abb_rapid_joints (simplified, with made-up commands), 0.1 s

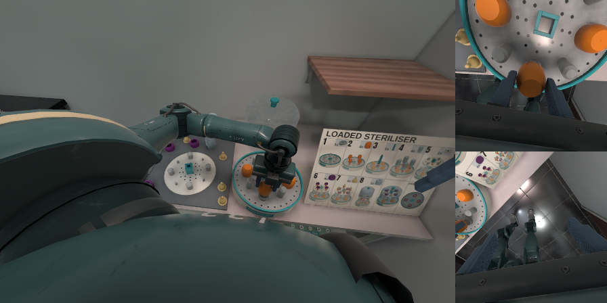R joints 106 52 -87 112 -75 101 -118, 404 -214 357, 0 0 -100, 0 -100 0, 110. L joints 62 32 -78 114 -113 97 98, 371 91 138, 0 1 -100, 34 -94 -1, 45. Torso joints 491. Base. Head 36 49. Camera 92 46 596, 53 39 -75, 59 -80 0
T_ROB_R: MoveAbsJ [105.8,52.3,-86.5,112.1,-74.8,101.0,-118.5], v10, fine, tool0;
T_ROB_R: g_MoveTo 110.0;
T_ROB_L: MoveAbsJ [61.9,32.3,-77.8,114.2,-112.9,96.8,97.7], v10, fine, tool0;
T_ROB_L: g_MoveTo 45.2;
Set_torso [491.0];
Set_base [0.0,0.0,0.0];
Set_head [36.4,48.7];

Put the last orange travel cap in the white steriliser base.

T_ROB_L: MoveAbsJ [60.9,31.9,-78.6,113.7,-114.2,95.8,97.8], v150, fine, tool0;
T_ROB_L: g_MoveTo 41.0;
